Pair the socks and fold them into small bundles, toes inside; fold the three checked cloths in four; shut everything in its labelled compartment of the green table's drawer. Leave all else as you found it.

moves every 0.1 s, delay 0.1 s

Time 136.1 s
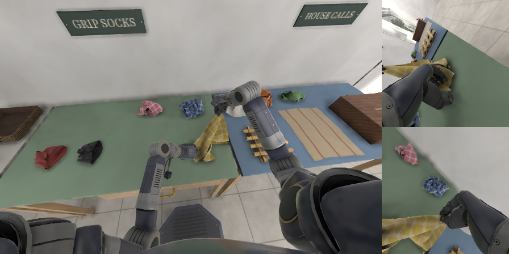C552 R534618368499600503469497595000t513539624i521551626m506550626r487547622l472549609e584611291 L496664327501594534400503495040t515480624i521426625m504425625r487425622l472423609e460633238

R494475497505500502500 L491487496494496494500
R494475498505500502500 L490487498495495493500e507498503
R493475498506500502500 L489488499497494492500e504499501
R493475497507500502500 L490488499497494492500
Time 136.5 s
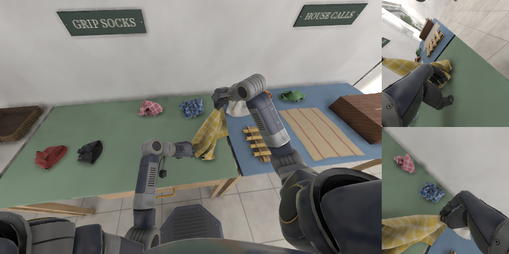C552 R532608368496599510469489594000t513539624i521551626m506550626r487547622l472549609e584609294 L492659325508596526401511488041t515481624i521425625m504425625r487425622l472423609e461632239

R492475497507500502500 L489488499497494492500
R492475497507500502500 L488488501498493492500
R492475497507500502500 L487490501497493492500
R491475497506500502500 L487490502497494492500
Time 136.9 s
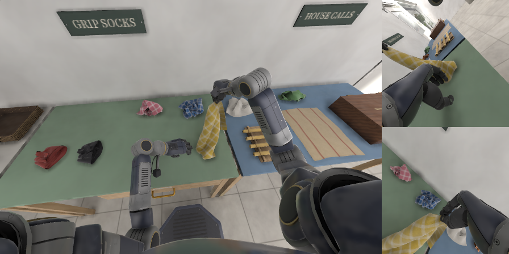C552 R529597367493598521469478593000t513539624i521551626m506550626r487547622l472549609e584606296 L488654325518596523405523477041t515481624i521425625m504425625r487425622l472423609e461632239

R491476498506500502500 L487490503498494492500
R491476498507500502500e500491508 L487490504498494492500
R490477497507500502500e500491507 L486490505497494492500
R490477497507500502500e498492508 L486491507497493492500
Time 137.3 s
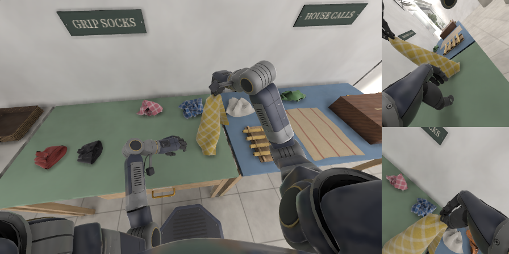C552 R525586367490595530470468590000t513539624i521551626m507550626r487547622l472549609e584603300 L483649327527594521411533468041t515481624i521425625m504425625r487425622l472423609e462632241

R491478497506500503500 L487492508497494493500
R492482497505500502500 L489494507498496494500
R494487498504500501500 L491495506499496496500
R496493498 L495497502
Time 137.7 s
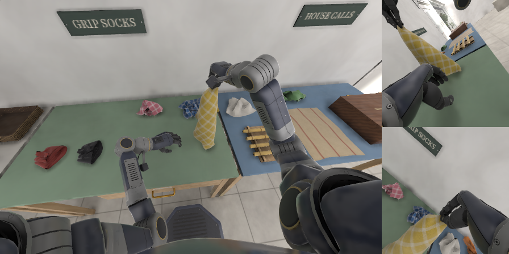C552 R521577367487591538471459587000t513539624i521551626m507550626r487547622l472549609e583600303 L478646331536591520419541459041t515481624i521425625m504425625r487425622l472423609e466630247

R498497498
hold
L500500499
hold
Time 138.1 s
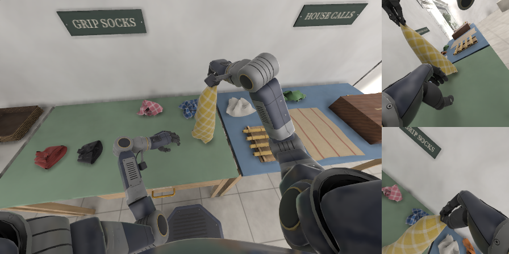C552 R520575367487591540472458586000t513539624i521551626m507550626r487547622l472549609e582599304 L477645332537591520420542457041t515481624i521425625m504425625r487425622l472423609e467630247

hold
hold
hold
hold
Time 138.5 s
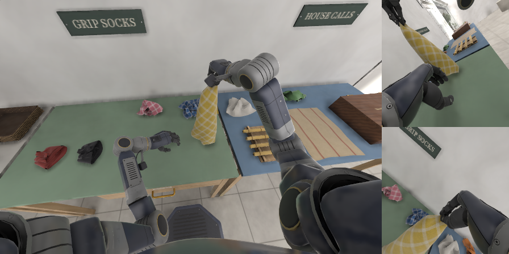C552 R520576367487591540472458586000t513539624i521551626m507550626r487547622l472549609e582599304 L477645332536591520420542457041t515481624i521425625m504425625r487425622l472423609e467630247

hold
hold
hold
hold
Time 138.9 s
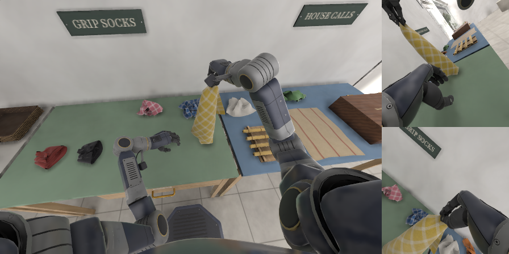C552 R520576367487591540472458586000t513539624i521551626m507550626r487547622l472549609e582599304 L477645332536591520420542457041t515481624i521425625m504425625r487425622l472423609e467630247

hold
hold
hold
hold
